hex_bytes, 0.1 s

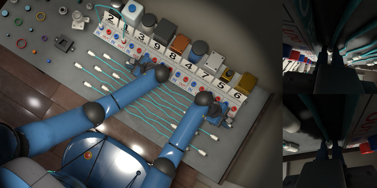R 370 1478 115, 58 73 -36, 53 0 85, 14. L -57 1479 386, -58 73 37, -54 0 -84, 14. Base. Camera 1497, 0 99 17, 100 0 0

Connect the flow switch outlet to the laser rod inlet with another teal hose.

800800800800800800FFF800800800800800800FEE800800800
